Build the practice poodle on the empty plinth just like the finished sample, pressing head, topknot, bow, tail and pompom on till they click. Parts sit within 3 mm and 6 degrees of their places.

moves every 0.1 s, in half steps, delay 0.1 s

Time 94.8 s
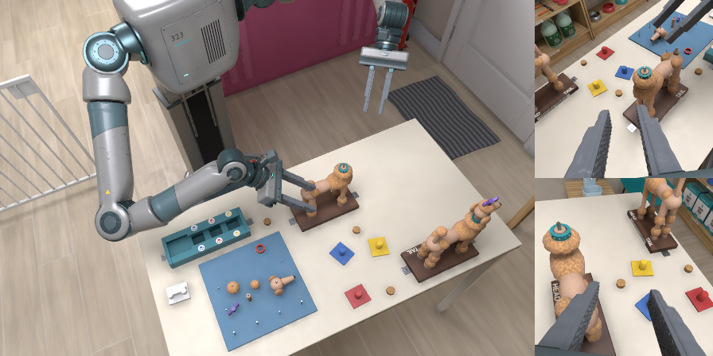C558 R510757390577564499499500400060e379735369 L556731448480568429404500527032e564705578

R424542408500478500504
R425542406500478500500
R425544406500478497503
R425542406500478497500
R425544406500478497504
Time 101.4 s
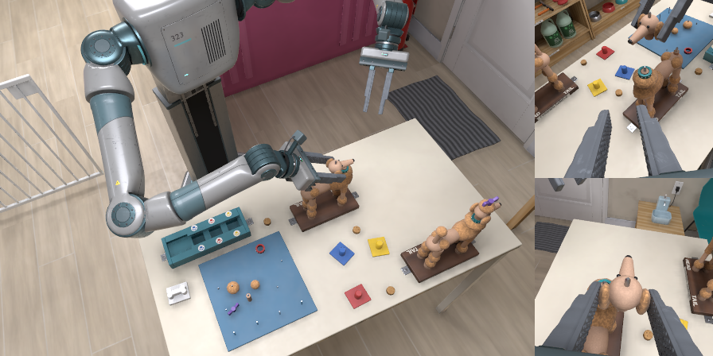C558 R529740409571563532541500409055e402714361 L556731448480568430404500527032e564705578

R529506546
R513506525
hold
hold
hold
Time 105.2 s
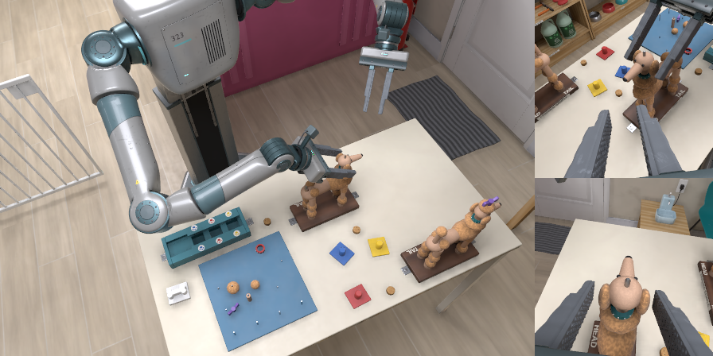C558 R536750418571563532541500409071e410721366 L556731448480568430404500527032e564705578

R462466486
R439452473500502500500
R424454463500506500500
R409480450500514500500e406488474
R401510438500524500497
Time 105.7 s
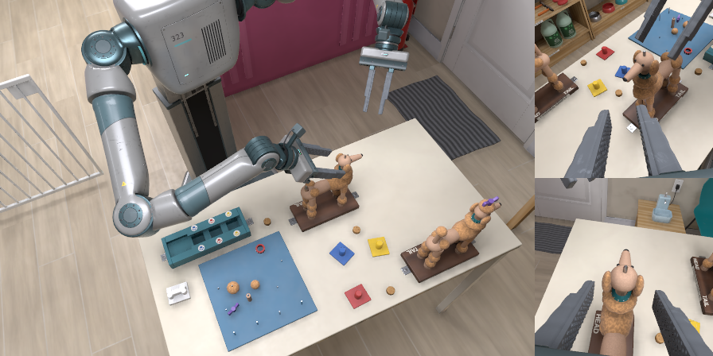C558 R526743413572563530538500408071e402718362 L556731448480568430404500527032e564705578

R394536430500530500500
R394544427500534500500
R394548427500534500500
R394550427500534500500e376524517
R394550424500536500500e375518522
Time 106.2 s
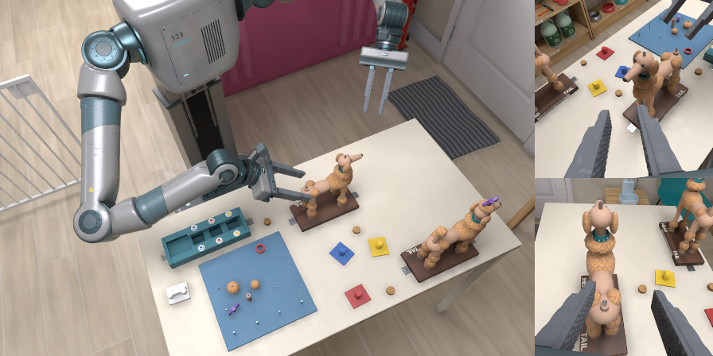C558 R506750399576563515519500402068e376723362 L556731448480568430404500527032e564705578

R393550425500536500497
R393548425500536500500
R393548425499534502500
R393550425499534502500e391500538
R393550425499534502500e395494539
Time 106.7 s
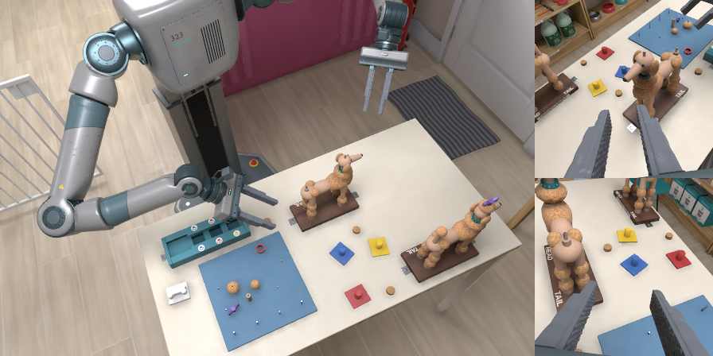C558 R481762381577563492490500401065e349726368 L556731448480568430404500527032e564705578

R393548425500536500500e399490540
R390548426500536500496e405486542
R390548426500536500500
R391550427499534502495
R400544432499532502500
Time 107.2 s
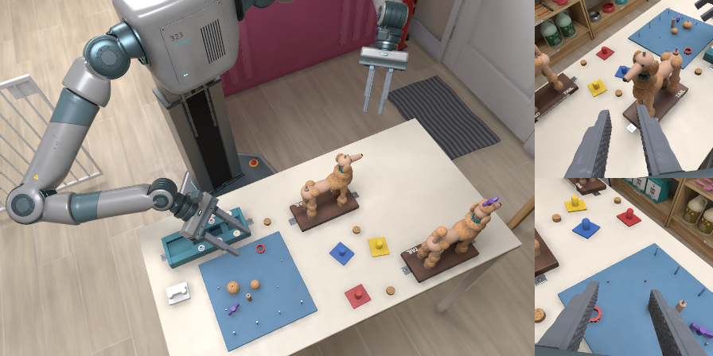C558 R458773364572563473464500407060e327724376 L556731448480568430404500527032e564705578

R409540440499530502500
R425542446500526500500e456514544
R447558451500520500500e476554558
R469570460500516500500e495578564
R488564471e509574550
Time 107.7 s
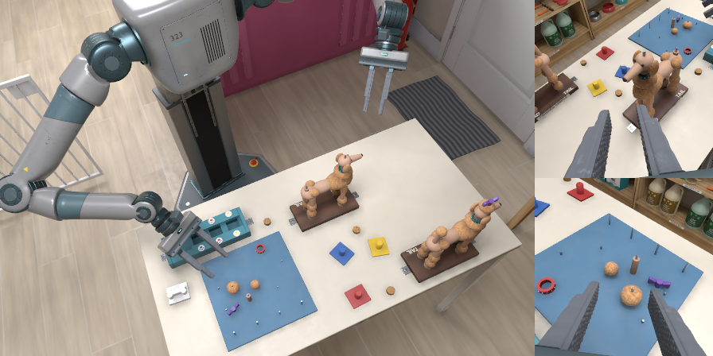C558 R442783352566564460447500415060e315725386 L556731448480568430404500527032e564706578

R499546483e515552532
hold
R501508498
hold
hold
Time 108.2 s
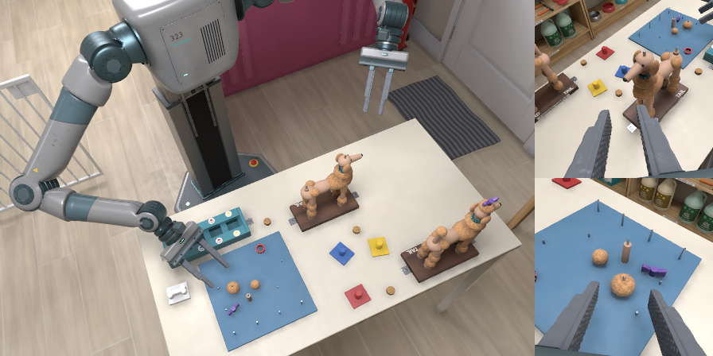C558 R442791349564564457445500417060e316735393 L556731448480568430404500527032e564705578

hold
hold
hold
R500498503
R502498504
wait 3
R507508495e512520508
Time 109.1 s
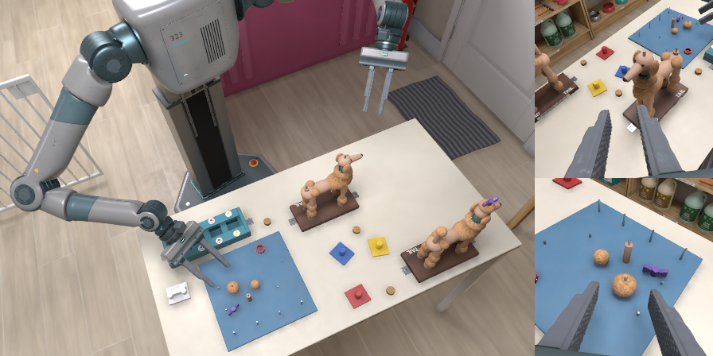C558 R442791349564564457445500417060e316735393 L556731448480568430404500527032e564705578

R516520488e524540515
R526532483e537556521
R531536477e543558521
R534536476e546550514
R532534475e544538504
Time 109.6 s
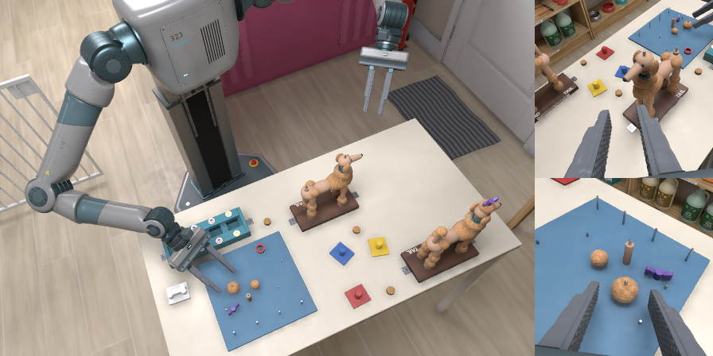C558 R446796346564564458445500417060e321743396 L556731448481568430404500527032e564706578

R526526483e535524499
R518520489
hold
R503502497
hold
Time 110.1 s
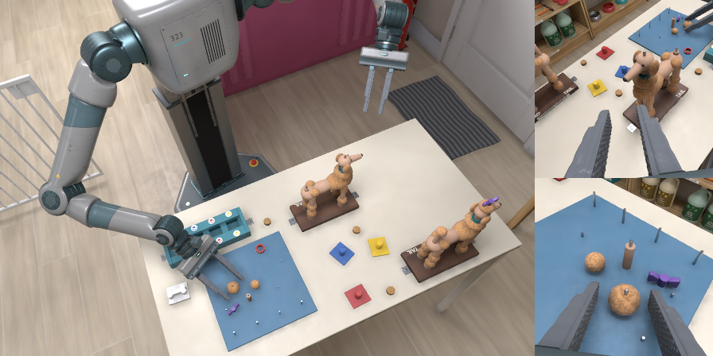C558 R452802342564564457445500417060e328748397 L556731448480568430404500527032e564705578

hold
R499498502500500500460
R499498502500500500460
R499498502500500500460
R497498500500500500490
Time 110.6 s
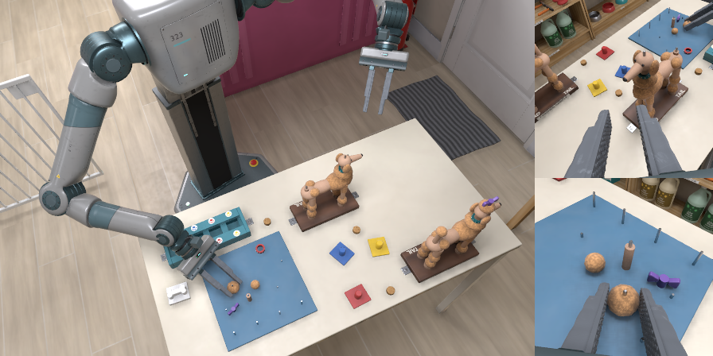C558 R452802342564564457445500417036e328749397 L556731448480568430404500527032e564705578

R497498500500500500490
R497498500500500500490
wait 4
R499474502
R499448502
R499418502
R499400502e492462467
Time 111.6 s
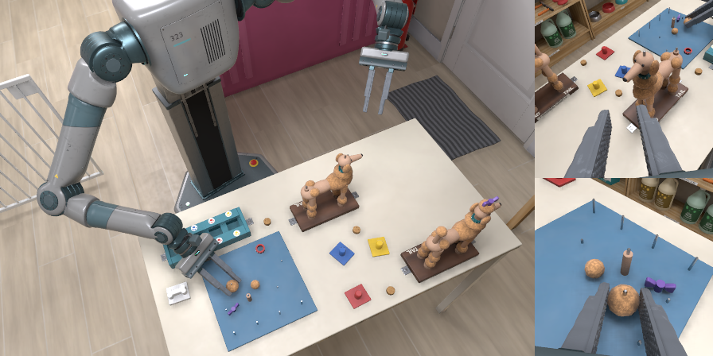C558 R452796342564564457444500417036e327747396 L556731448480568430404500527032e564705578

R499390502e492456461
R502386501e496456459
R506388508e503460460
R515388516500498500500
R529392528500496500500
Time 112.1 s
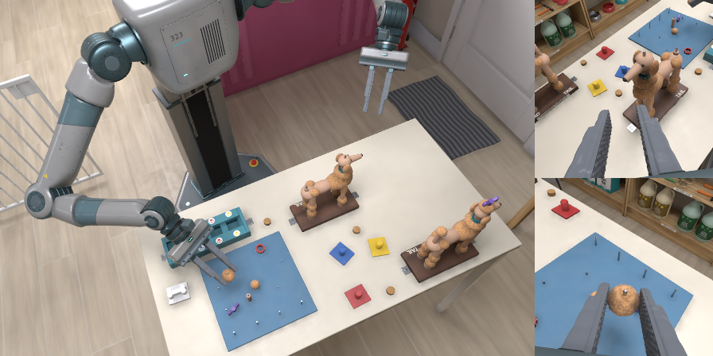C558 R452773343564564457444500417036e326739388 L556731448480568430404500527032e564705578

R544396541500494500500
R562408557498492499500
R577420570498490499500
R589436580500490500500e614526466
R595446585500490500500
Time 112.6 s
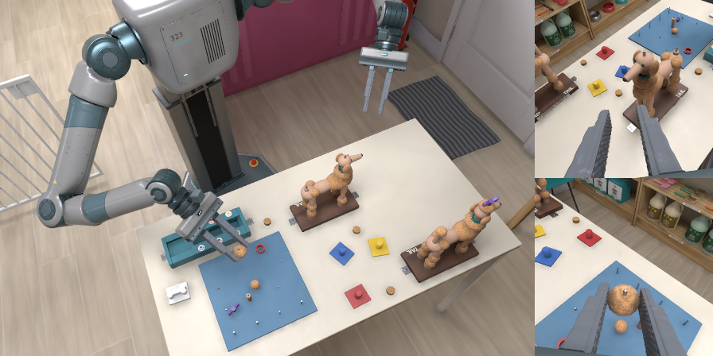C558 R464753353566564460449500414036e338738380 L556731448481568430404500527032e564705578

R598454588500488500500
R599456591500488500500
R597456590500488500500
R597456590501488498500
R597456590501488498500
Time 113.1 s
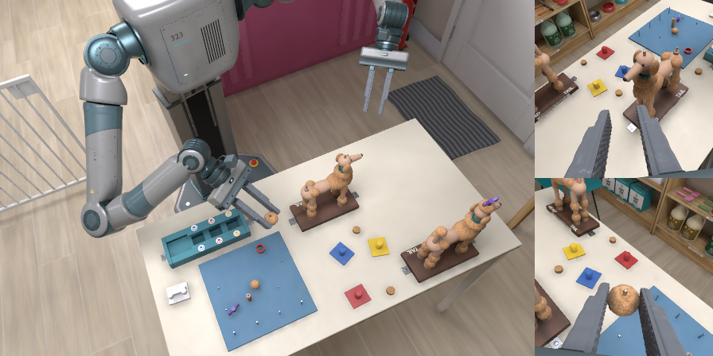C558 R486744372569564466456499410036e367744376 L556731448481568430404500527032e564705578

R598456588500488500500e645494501
R597456587500488500500
R596456588500488500500
R596456588501488498500
R596454588501488498500e627460512
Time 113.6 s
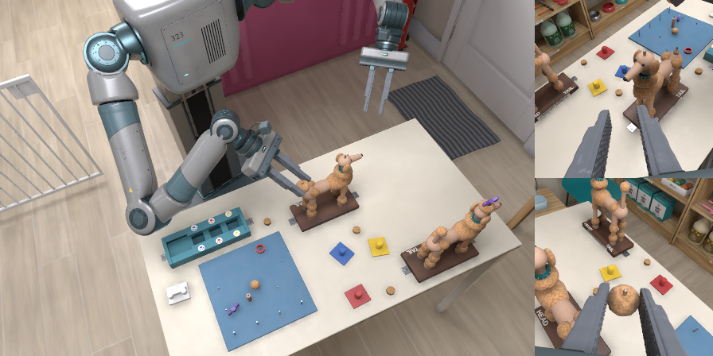C558 R508735391572564472464500407036e398743377 L556731448480568430404500527032e564705578

R596454588500488500500e621440501
R596458588500488500500e610420492
R591476584500488500500e597436504
R582492579501488498500e581462523
R563504562
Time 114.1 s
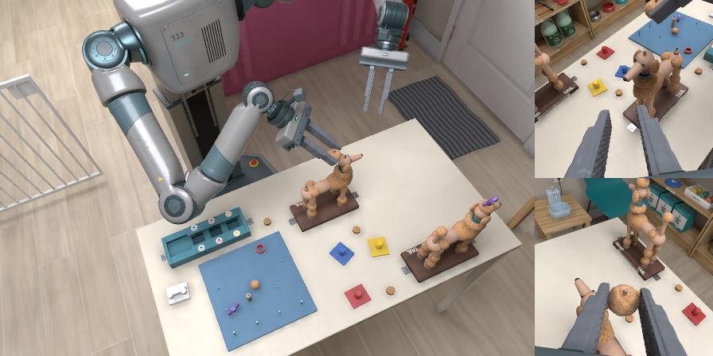C558 R529727410573564478472499404036e424731379 L556731448480568430404500527032e564705578

R541506541500494497500
R519504521
R506502508
hold
hold
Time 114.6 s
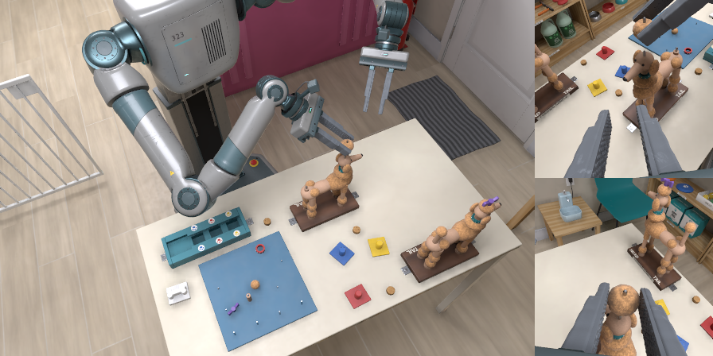C558 R537728417575564481475500403036e432730383 L556731448480568430404500527032e564705578

hold
hold
R496498502
hold
R493498502
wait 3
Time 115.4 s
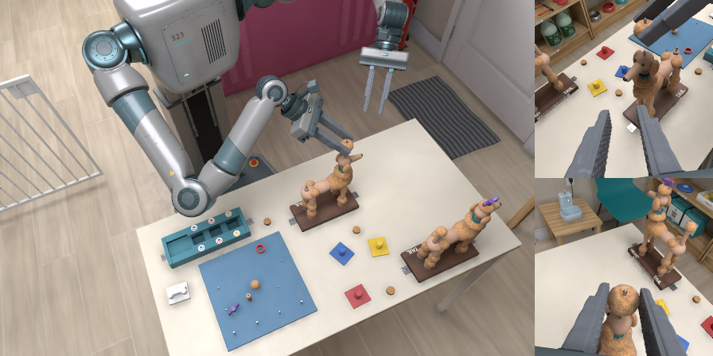C558 R536729417575564481475500403036e432730383 L556731448480568430404500527032e564705578

R496512499
R496526499
R496536499
R496534499502500501500
R497530500
R497524500
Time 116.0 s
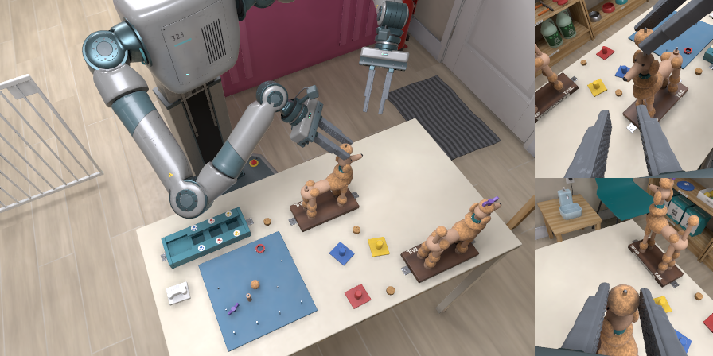C558 R536734417575564481475500403036e429734384 L556731448480568430404500527032e564705578

R499518502
R496514502
R496508502
hold
hold
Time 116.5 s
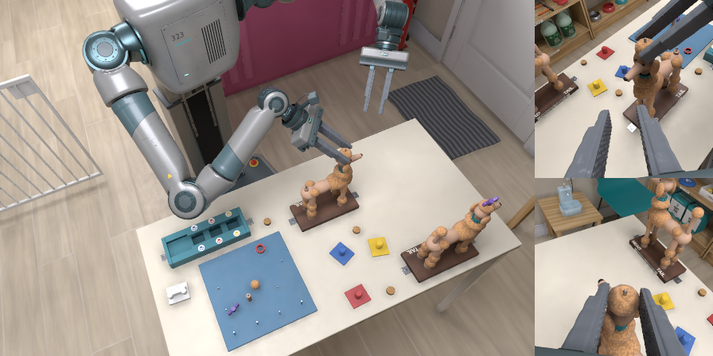C558 R536738417574564481475500403036e427736384 L556731448480568430404500527032e564705578

hold
R497504500
R497510500
R497514500
R496518502
R497522500
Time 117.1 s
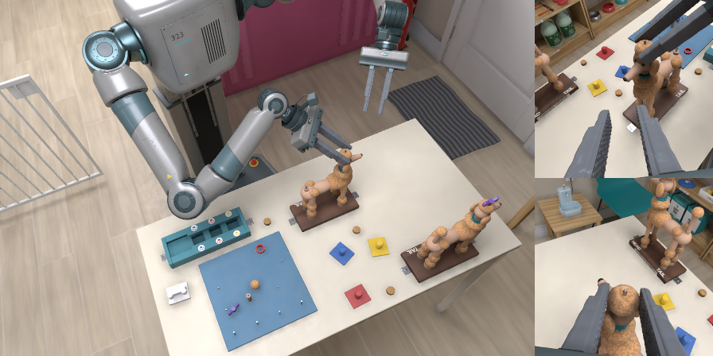C558 R536739417575563481475500403036e427737385 L556731449480568430404500527032e564705578

R497526500500500503500
R497526500
hold
hold
R497512500
R497500500
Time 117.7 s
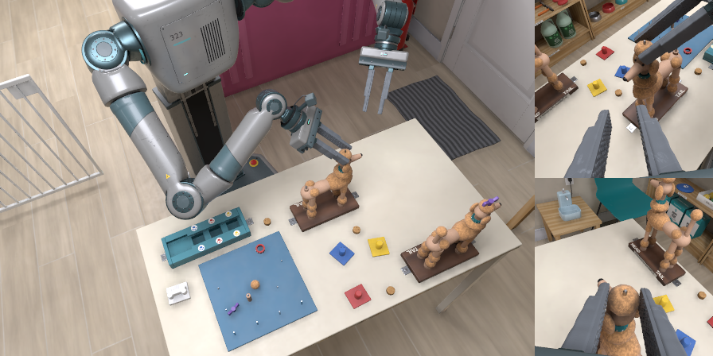C558 R536739417576562480475500403036e426738385 L556731449481568430404500527032e564706578

R497496500
R496496502502500504516
R494496500
hold
hold
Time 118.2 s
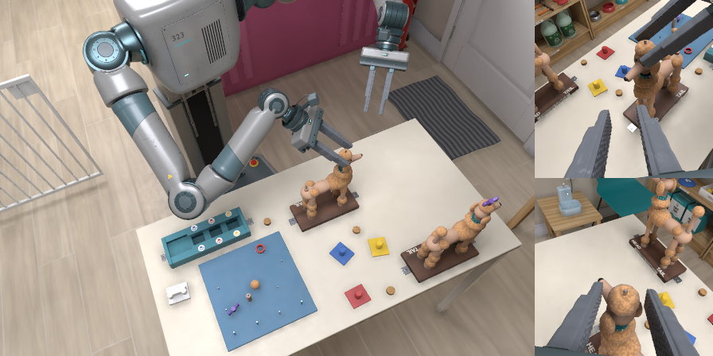C558 R536739417574564481475500403052e427737385 L556731448480568430404500527032e564706578

hold
hold
hold
R482482506
R462470507
R437472490500504500500
